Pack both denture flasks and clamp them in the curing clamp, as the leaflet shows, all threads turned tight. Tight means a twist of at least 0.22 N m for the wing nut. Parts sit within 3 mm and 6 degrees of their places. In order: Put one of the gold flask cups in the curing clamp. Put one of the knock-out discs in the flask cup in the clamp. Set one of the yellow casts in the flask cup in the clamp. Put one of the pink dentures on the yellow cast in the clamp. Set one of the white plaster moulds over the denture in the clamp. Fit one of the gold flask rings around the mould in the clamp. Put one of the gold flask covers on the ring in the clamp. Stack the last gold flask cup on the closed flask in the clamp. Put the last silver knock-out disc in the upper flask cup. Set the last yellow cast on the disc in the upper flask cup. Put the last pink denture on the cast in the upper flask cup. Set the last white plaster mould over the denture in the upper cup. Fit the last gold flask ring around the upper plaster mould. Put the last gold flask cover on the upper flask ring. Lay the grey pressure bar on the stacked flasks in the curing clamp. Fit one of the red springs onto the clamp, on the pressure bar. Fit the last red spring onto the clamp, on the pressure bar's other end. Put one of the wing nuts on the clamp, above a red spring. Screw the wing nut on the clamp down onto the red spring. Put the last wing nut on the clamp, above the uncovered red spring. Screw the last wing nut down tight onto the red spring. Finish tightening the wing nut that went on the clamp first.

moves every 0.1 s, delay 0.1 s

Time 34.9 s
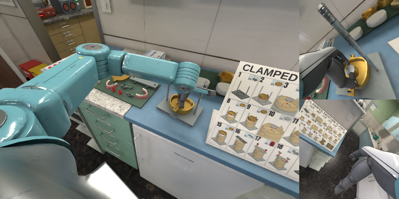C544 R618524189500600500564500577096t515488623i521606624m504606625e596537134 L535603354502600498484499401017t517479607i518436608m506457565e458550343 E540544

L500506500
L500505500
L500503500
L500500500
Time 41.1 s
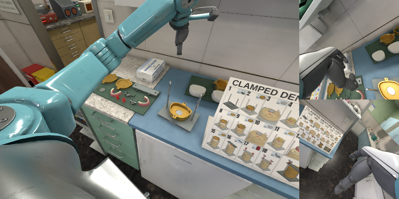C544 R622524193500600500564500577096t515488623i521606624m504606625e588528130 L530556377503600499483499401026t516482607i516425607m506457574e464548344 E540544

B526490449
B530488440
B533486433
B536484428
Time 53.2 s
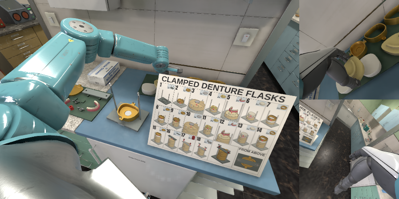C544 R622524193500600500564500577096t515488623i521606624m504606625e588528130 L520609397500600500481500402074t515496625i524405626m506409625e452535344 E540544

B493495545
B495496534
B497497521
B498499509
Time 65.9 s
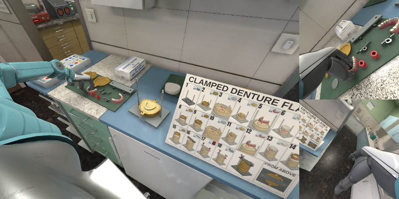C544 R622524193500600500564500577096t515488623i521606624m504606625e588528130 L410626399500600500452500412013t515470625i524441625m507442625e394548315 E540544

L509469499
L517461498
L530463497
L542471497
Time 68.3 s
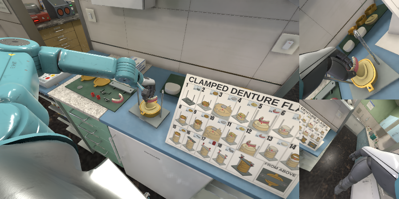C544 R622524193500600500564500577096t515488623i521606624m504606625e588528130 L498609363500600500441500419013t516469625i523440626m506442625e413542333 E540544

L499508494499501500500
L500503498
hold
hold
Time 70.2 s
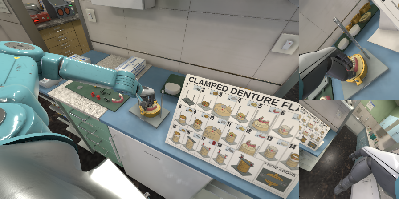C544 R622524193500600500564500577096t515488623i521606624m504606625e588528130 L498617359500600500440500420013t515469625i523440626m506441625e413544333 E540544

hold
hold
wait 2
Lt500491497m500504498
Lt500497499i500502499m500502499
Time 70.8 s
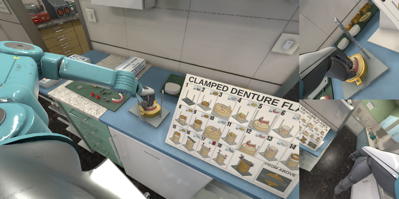C544 R622524193500600500564500577096t515488623i521606624m504606625e588528130 L497617359500600499440500420013t515469625i523440626m506441625e413544333 E540544

Lt500501500i500499500m500499500
Lt500501500i500498500
Lt500501500i500498500m500498500
Lt500502500i500497500m500497500
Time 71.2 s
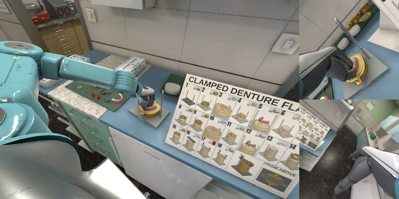C544 R622524193500600500564500577096t515488623i521606624m504606625e588528130 L497617359500600499440500420016t515471625i523439625m507440626e413544333 E540544

Lt500504500i500494500m500494500
Lm500494500
Lt501500500
Li501500500m500499500
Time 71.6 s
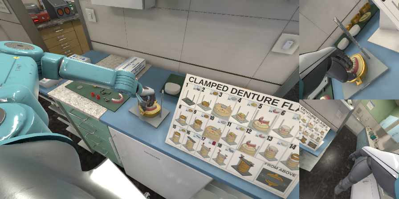C544 R622524193500600500564500577096t515488623i521606624m504606625e588528130 L497617359500600499440500420026t515474625i523433625m507434626e413544333 E540544

L500499500
L500493500
L500486500
L499485500
L500487500
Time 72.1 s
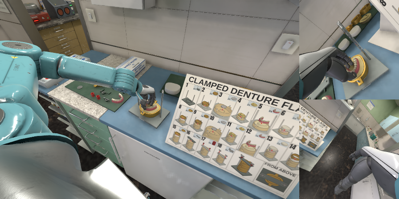C544 R622524193500600500564500577096t515488623i521606624m504606625e588528130 L497614359500600499440500420024t515473625i524434625m507434625e412544332 E540544

L500492500
hold
hold
hold
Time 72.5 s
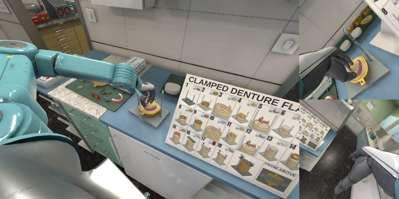C544 R622524193500600500564500577096t515488623i521606624m504606625e588528130 L497610359500600499440500420024t515473625i524434625m507434625e412543332 E540544

hold
L506489508t500504500i500495500m500495500
L513479517t500510500i500490500m500490500
L522480530t500515500i500485500m500485500
L528489539t500517500i500483500m500483500
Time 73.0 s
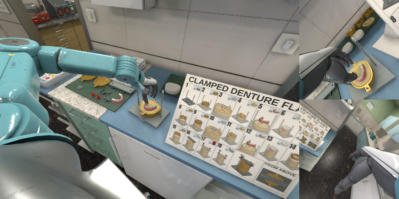C544 R622524193500600500564500577096t515488623i521606624m504606625e588528130 L501605363500600499440499420037t515479625i524427625m507427626e414542333 E540544

L533496544500498500500t500518500i500483500m500483500e541495520
L533501543500496500500t500518500i499485500m500483500e543496518
L530503539501490500500t500515499i499489500m500486499e544499515
L527505534501485500500i500492500
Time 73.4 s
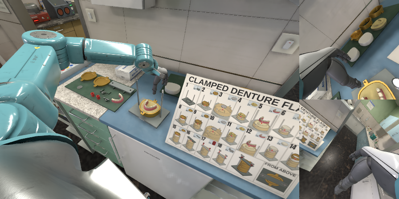C544 R622524193500600500564500577096t515488623i521606624m504606625e588528130 L514603381500600498443498418081t515501625i524406626m507405626e429540340 E540544

L524508530501482500500i500495500
L522511527501480500500t500501500
L521512526501480500500
L521513525501481500500
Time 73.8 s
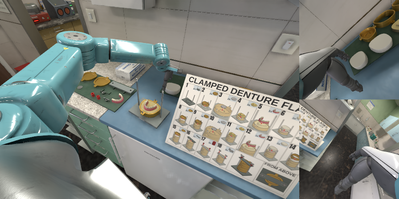C544 R622524193500600500564500577096t515488623i521606624m504606625e588528130 L525607394500600499467499406093t515507624i524399626m507399625e447542344 E540544

L520515524501482500500
L518517522501484500500
L512517515501488500500
L507515508501493500500
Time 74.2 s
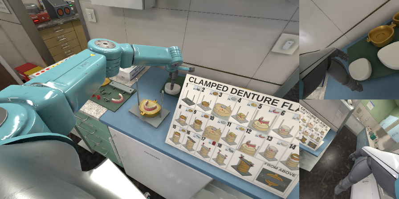C544 R622524193500600500564500577096t515488623i521606624m504606625e588528130 L533613403500600499490499400093t515507624i524399626m507399625e466547344 E540544

L502509504501497500500
L500504501
hold
hold
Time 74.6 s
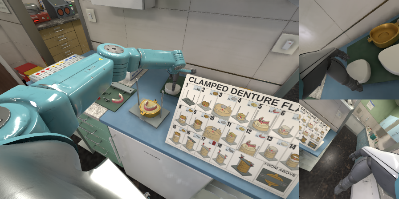C544 R622524193500600500564500577096t515488623i521606624m504606625e588528130 L534616405500600499494499400093t515507624i524399626m507399625e472550342 E540544

hold
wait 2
L499509501e504501500
L499517501501500500500
L500518501
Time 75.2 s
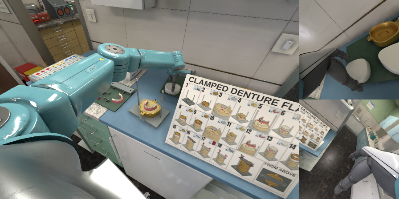C544 R622524193500600500564500577096t515488623i521606624m504606625e588528130 L534619405500600500494500400093t515507624i524399626m507399625e472550342 E540544

L500514501
L500509500
hold
hold
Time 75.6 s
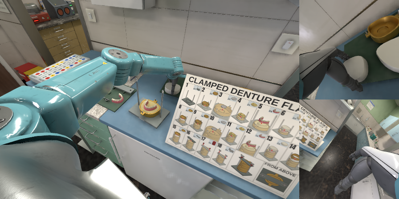C544 R622524193500600500564500577096t515488623i521606624m504606625e588528130 L533624405500600500494500400093t515507624i524399626m507399625e474553341 E540544

hold
Lt500494500i500504500m499506501
hold
Lt500495500i500503499m500506500
Lt500495500i500503500m500499500
Lt500495500i500504500
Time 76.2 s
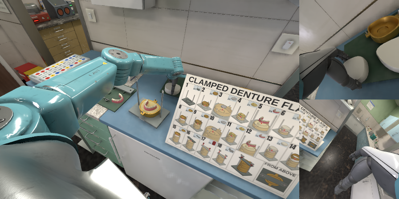C544 R622524193500600500564500577096t515488623i521606624m504606625e588528130 L534624405500600500494500400082t515501624i523403626m506404625e474553341 E540544

Lt500495500i500505500
Lt500495500
Lt500499500i500499500
Lt500492501i500503501m500504500
Lt500485500i500508501m500508500
Lt501479499i500511501m500511500
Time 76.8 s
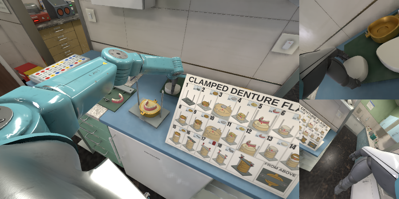C544 R622524193500600500564500577096t515488623i521606624m504606625e588528130 L534624405500600500494500400076t515496625i524407626m506403625e474553341 E540544

hold
Li499511500m500511500
hold
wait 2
L500492500
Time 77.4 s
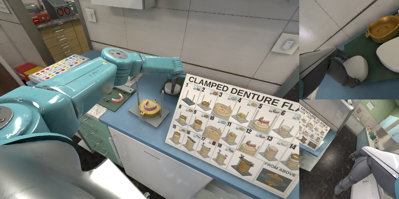C544 R622524193500600500564500577096t515488623i521606624m504606625e588528130 L533624405500600500494500400074t515495625i524408625m506404626e474553341 E540544

L497483499
L486475495500503500500
L474472489500506500500
L464472486500508500500
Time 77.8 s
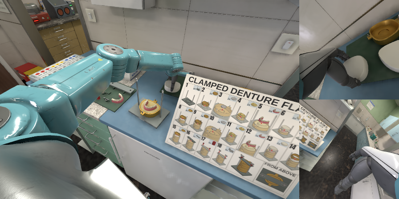C544 R622524193500600500564500577096t515488623i521606624m504606625e588528130 L531618404500600500493500400074t515495625i524408625m506404626e468549343 E540544

L460475482499510500500
L461479475499510500500e442485497
L464483468499510500500e444487492
L468488462499508500500e453492490
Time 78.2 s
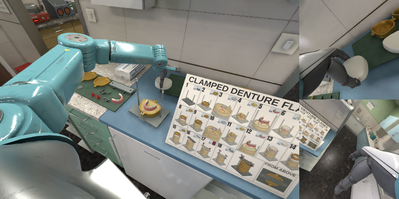C544 R622524193500600500564500577096t515488623i521606624m504606625e588528130 L516607397500600501480501402074t515495625i524408625m506404626e444542344 E540544

L473492457499505500500e459496488
L479496453e466499488
L483499451e475500490
L485503454
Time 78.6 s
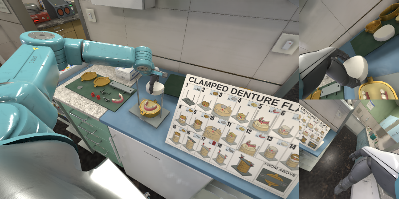C544 R622524194500600500564500577096t515488623i521606624m504606625e588528130 L504604379501600501472501404074t515495625i524408625m506404626e426541340 E540544

L488506461
L492509474
L496510486
L498507495
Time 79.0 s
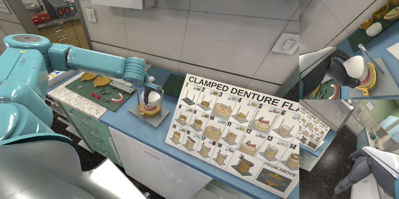C544 R622524193500600500564500577096t515488623i521606624m504606625e588528130 L499605364501600501472501404074t515495625i524408625m506404626e420541336 E540544

hold
L500501500
hold
hold
hold
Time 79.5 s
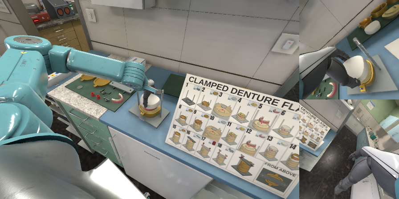C544 R622524193500600500564500577096t515488623i521606624m504606625e588528130 L499607362500600500472500404074t515495625i524408625m506404626e420542336 E540544

hold
L500500499501500501500
L500501499503500501500
L500503499503500501500
L500505499502500501500
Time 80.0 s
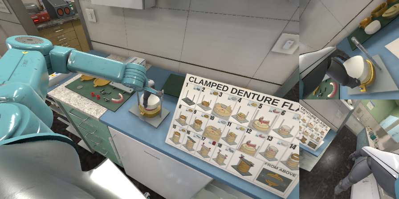C544 R622524193500600500564500577096t515488623i521606624m504606625e588528130 L498608362499600502472502404074t515495625i524408625m506404626e420542337 E540544

L500506499
L500507500
L500506501
L500505500
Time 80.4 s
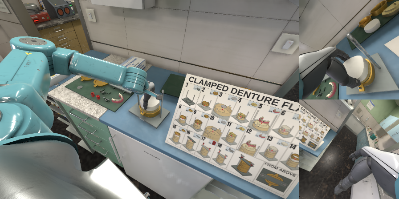C544 R622524193500600500564500577096t515488623i521606624m504606625e588528130 L498610362499600504472503404074t515495625i524408625m506404626e421543337 E540544

L500505499
L500506500
L500506500
L500504500
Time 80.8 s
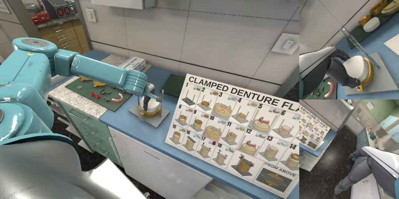C544 R622524193500600500564500577096t515488623i521606624m504606625e588528130 L498613362499600504472503404074t515495625i524408625m506404626e421544337 E540544

L500503500
L500504500
L500504500
L500503500
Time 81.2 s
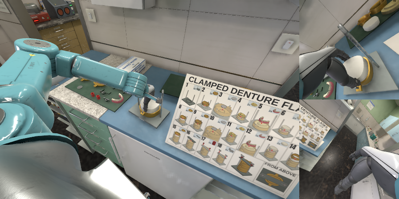C544 R622524193500600500564500577096t515488623i521606624m504606625e588528130 L499614362499600504472503404074t515495625i524408625m506404626e422544338 E540544

hold
L500500500
hold
hold
hold
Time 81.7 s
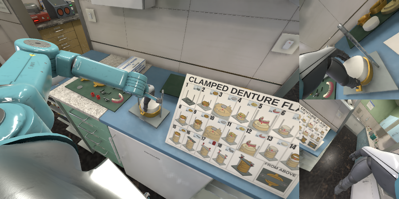C544 R622524193500600500564500577096t515488623i521606624m504606625e588528130 L499614362499600503472503404074t515495625i524408625m506404626e422545338 E540544

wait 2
Lt501485500i499508501m500507500
Lt500495500i500503500m500502500
Lt500501500i500499500m500499500
L500500500t500501500i500499500m500499500
Lt500502500i500498500m500498500
Lt500502500i500498500m500498500
Lt500507500i500495500m500495500
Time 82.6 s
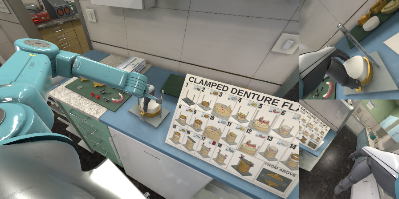C544 R622524193500600500564500577096t515488623i521606624m504606625e588528130 L499614362499600503472503404078t515497624i524406625m506402626e422545337 E540544

Lt500508500
Lm500498500
Lm500502500
L500498500
L500489500
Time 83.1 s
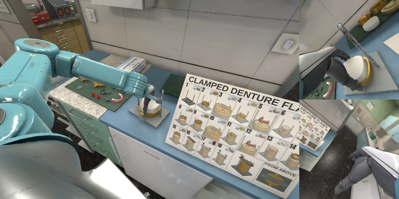C544 R622524193500600500564500577096t515488623i521606624m504606625e588528130 L499614362499600504472503404091t515506624i524401625m507398626e422545337 E540544

L500477501
L500464505500497500500
L500456511500493500500
L502461525500491500500
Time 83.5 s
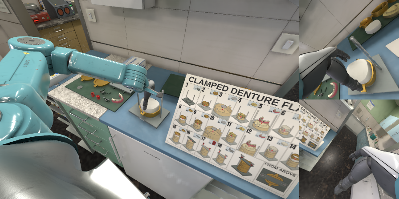C544 R622524193500600500564500577096t515488623i521606624m504606625e588528130 L499608362499600504473503404090t515506624i524401625m507400626e420542337 E540544

L503472538500491500500
L498487547500491500500
L491500550500491500500e509496504
L480508547500492500500
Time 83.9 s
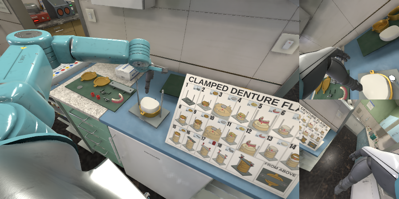C544 R622524193500600500564500577096t515488623i521606624m504606625e588528130 L499593377498600503486503401090t515506624i524401625m507400626e423539338 E540544

L471511542501495500500
L463514535501497500500
L459515530
L460515526
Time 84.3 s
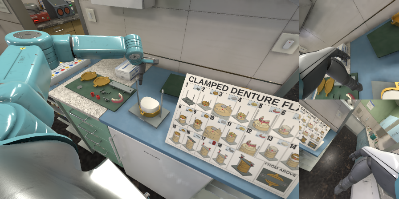C544 R622524193500600500564500577096t515488623i521606624m504606625e588528130 L488597395498600503495503400090t515506624i524401625m507400626e421539337 E540544

L465515522
L476513516
L485510510
L493506504
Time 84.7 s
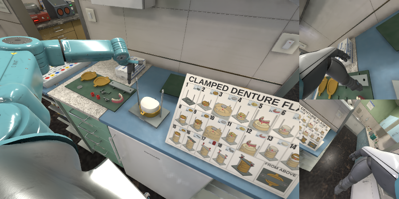C544 R622524193500600500564500577096t515488623i521606624m504606625e588528130 L473603404498600503495503400090t515506624i524401625m507400626e416542334 E540544

hold
hold
hold
B500501498
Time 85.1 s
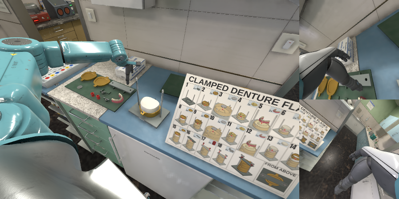C544 R622524193500600500564500577096t515488623i521606624m504606625e588528130 L472605405498600503495503400090t515506624i524401625m507400626e415542334 E540544

B500503490
B500505479
B500508468
B501511458
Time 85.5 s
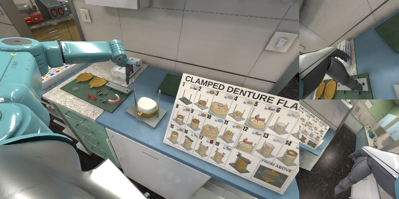C544 R622524193500600500564500577096t515488623i521606624m504606625e590528131 L472605405498600503495503400090t515506624i524401625m507400626e414542333 E540544

B501514449
B501516441
B501517434
B502518428
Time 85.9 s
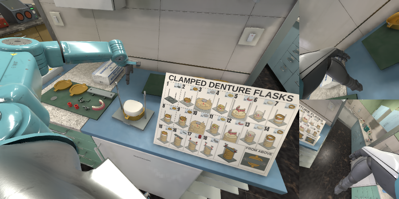C544 R622524193500600500564500577096t515488623i521606624m504606625e588528130 L472605405498600503495503400090t515506624i524401625m507400626e415542334 E540544

B502519425
B502520423
B501521422
B501520422
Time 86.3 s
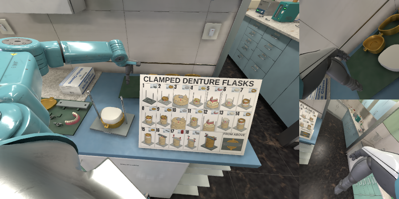C544 R622524193500600500564500577096t515488623i521606624m504606625e588528130 L472605405498600503495503400090t515506624i524401625m507400626e415542334 E540544

B502519425
B502519429
B501517434
B501515441
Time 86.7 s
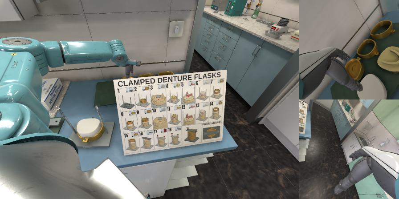C544 R622524193500600500564500577096t515488623i521606624m504606625e591528132 L472605405498600503495503400090t515506624i524401625m507400626e413542331 E540544

B501513450
B501511459
B500508468
B500505479
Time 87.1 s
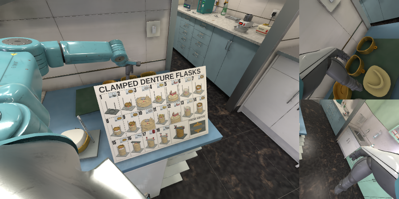C544 R622524193500600500564500577096t515488623i521606624m504606625e588528130 L472605405498600503495503400090t515506624i524401625m507400626e415542334 E540544

B500503490
hold
hold
hold
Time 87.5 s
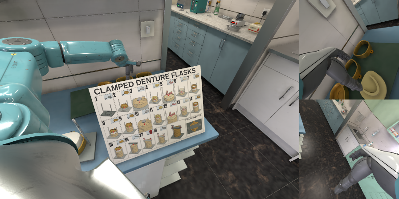C544 R622524193500600500564500577096t515488623i521606624m504606625e588528130 L472605405498600503495503400090t515506624i524401625m507400626e415542334 E540544

hold
hold
hold
L492505512499498500500t500504500i500496500m500496500
L485510524499496499500t500507499i500494499m500494500
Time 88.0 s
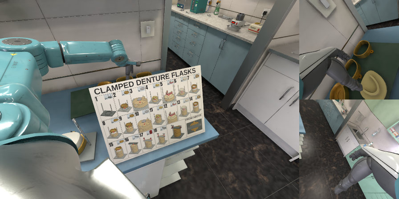C544 R622524193500600500564500577096t515488623i521606624m504606625e588528130 L472605405498600503495503400090t515506624i524401625m507400626e415542334 E540544

L481515530498495498500i500495499
L481518530498495499500
L486517521
L493514511500498499500
